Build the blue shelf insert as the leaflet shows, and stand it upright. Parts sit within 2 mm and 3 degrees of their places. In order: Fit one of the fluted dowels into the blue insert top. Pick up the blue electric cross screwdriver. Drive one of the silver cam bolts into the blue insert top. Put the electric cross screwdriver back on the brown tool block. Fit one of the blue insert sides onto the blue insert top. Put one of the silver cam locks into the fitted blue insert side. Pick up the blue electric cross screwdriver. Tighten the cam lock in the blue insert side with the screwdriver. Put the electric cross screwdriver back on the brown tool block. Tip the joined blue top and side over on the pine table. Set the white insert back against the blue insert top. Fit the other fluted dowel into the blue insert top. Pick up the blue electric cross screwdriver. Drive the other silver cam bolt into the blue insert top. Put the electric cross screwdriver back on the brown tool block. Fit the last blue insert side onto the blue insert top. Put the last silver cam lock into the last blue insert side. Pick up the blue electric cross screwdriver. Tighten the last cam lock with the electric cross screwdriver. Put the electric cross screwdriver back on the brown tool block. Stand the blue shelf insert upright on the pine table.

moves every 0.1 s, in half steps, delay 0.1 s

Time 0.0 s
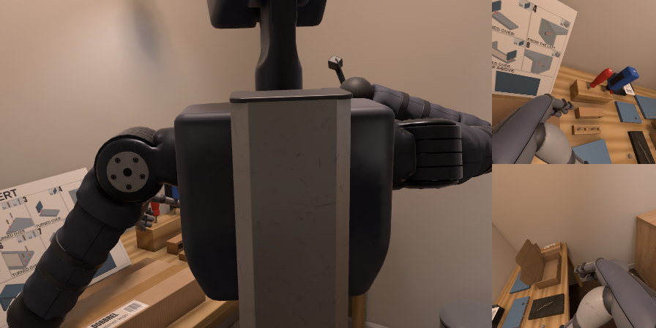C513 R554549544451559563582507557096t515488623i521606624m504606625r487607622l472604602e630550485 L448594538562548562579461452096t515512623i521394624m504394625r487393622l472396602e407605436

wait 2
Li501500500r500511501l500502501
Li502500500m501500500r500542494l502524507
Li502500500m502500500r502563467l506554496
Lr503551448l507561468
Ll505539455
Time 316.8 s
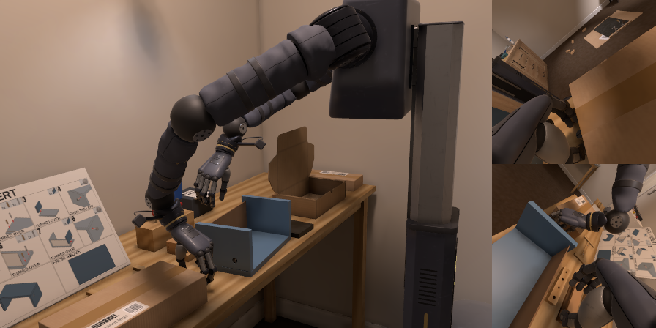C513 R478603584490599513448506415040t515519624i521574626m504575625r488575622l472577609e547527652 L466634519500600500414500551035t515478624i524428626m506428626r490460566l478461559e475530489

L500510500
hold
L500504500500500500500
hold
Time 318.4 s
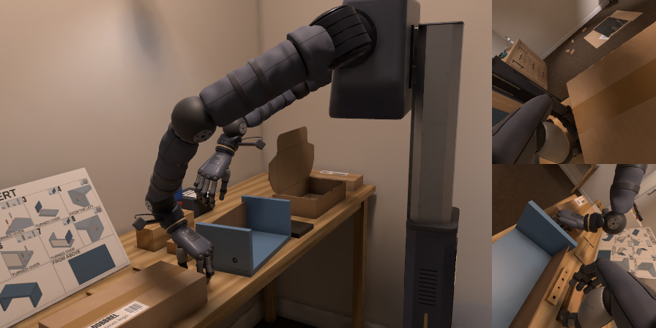C513 R478603584490599513448506415040t515519624i521574626m504575625r488575622l472577609e547527652 L466635518500600500414500551010t515468624i524444626m506442626r490460566l478461559e475530490

Lt500499500i499502499m500501499
Lt500494498i499503498m500502498
Lt501489496i498504497m500504497r500500497l501500498
Lt502486495i498506497m500506497
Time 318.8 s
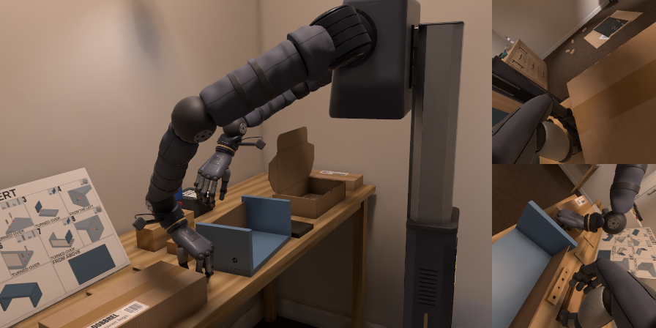C513 R478603584490599513448506415040t515519624i521574626m504575625r488575622l472577609e547527652 L466635518500600500414500551007t515468625i524447626m506444625r490460566l478461559e475530490

Lt501491497i499505498m500504498r500500497l501499497
Lt500495498i499504499m500503499r500500497
L500502500t500496499i499503499m500502499l500500498
Lt500497499r500500497l500500498
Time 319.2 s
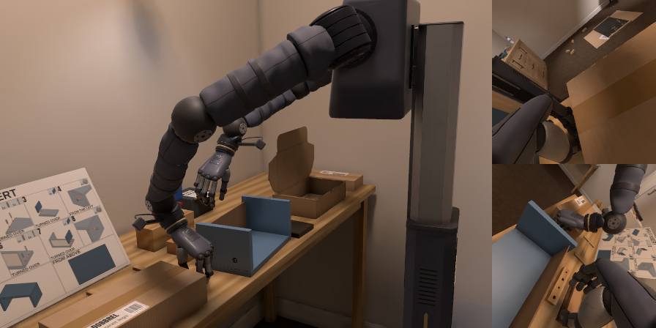C513 R478603584490599513448506415040t515519624i521574626m504575625r488575622l472577609e547527652 L466635518500600500414500551006t515466624i524447625m506444625r490460562l479460556e475530490

Lt500497500i500502500r500499498
Lt500498500i500501500m500501500r500499500
Ll500500501
Lr500500502
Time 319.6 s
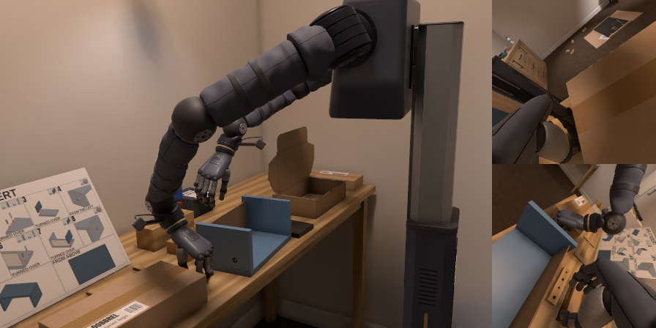C513 R478603584490599513448506415040t515519624i521574626m504575625r488575622l472577609e547527652 L466635518500600500414500551007t515467624i524447626m506444625r490459560l479460554e475531490

Lt500498500r500500502l500501502
Lt501494498i499503499m500503499
Lt501489497i499505498m499505498r500500499l501500500
L500488500t501486495i498507497m499507497r500500497l501499498
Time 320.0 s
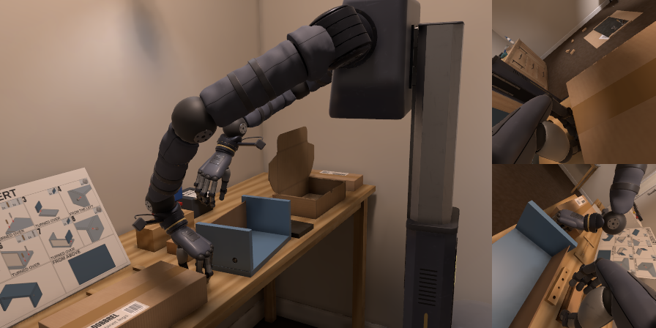C513 R478603584490599513448506415040t515519624i521574626m504575625r488575622l472577609e547527652 L466635518500600500414500551006t515467624i524447626m506444625r490459562l478461556e475531490

L502466499
L500442500t501486496m500508497r500500497l500499498
L500424500t501487496i498507498r500499497l500500498
L500414500500498500500l500500498e483444463
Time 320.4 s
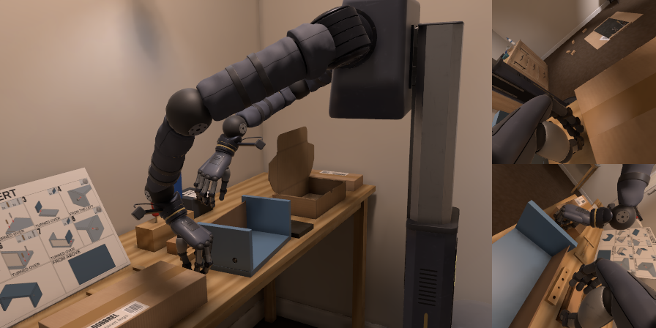C513 R478603584490599513448506415040t515519624i521574626m504575625r488575622l472577609e547527652 L466626518500600500414500551004t515465624i524448625m506445626r490459559l479459554e473526486

L499410498499494498500e486440464
L498410497501482497500m500508496r499499499l500499498
L497414495501466495500
R505494481501498502500 L496424493501456495500
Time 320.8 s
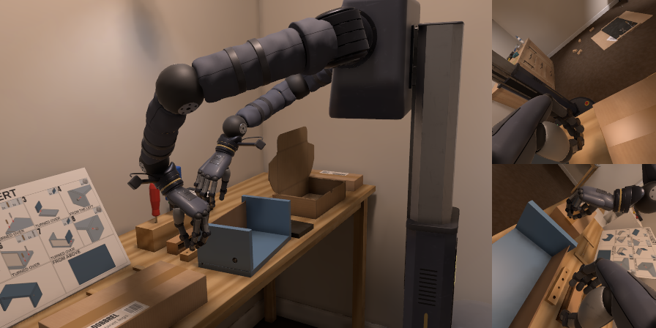C513 R478603584490599513448505415040t515519624i521574626m504575625r488575622l472577609e547527652 L466607518501600501409500542004t515466624i524448626m506445626r490458557l478459551e471514477

R512488453502494503500 L496436493501452495500
R517484437503490505500 L496442493503450494500e514472448
R517482434502490508500 L495444491503448494500e515474450
R518482432502490508500 L493444492501450495500e517474450
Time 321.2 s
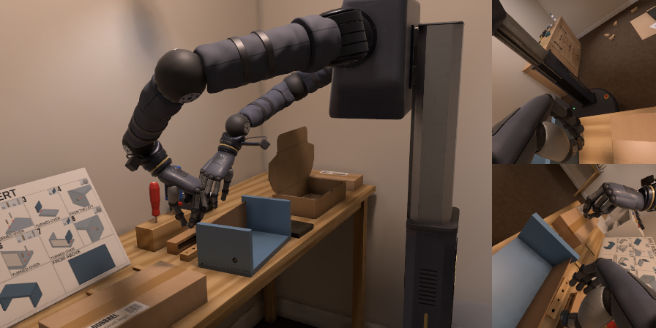C513 R480600574486598514452505412040t515519624i521574626m504575625r488575622l472577609e545528650 L465593517504600503400504507004t515466624i524448626m507445626r490458557l478459551e473507465

R518482432503490505500 L496444493501450495500
R518480432503490505500 L496444493503450494500
R519482433501490506500 L497446490503450494500
R517488434501490506500 L495444491501450495500
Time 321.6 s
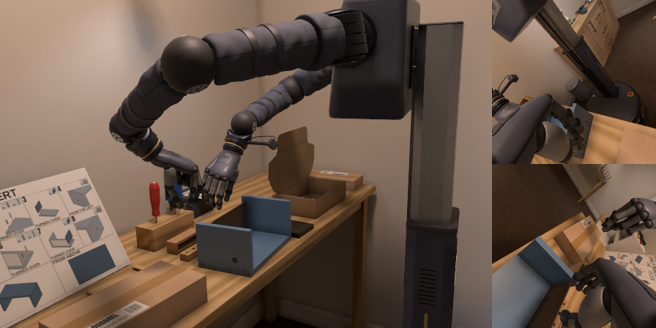C513 R484596559481597514458505409040t515519624i521574626m504575625r488575622l472577609e540530643 L464581515507600507405508470004t515466624i524448626m507445626r490458557l478459551e478502453

R516498440501492506500 L496444493501450495500
R513510446503492505500 L497444495503450494500
R510520455503492505500 L496444493503450494500
R509524460500494504500 L496444493501450495500
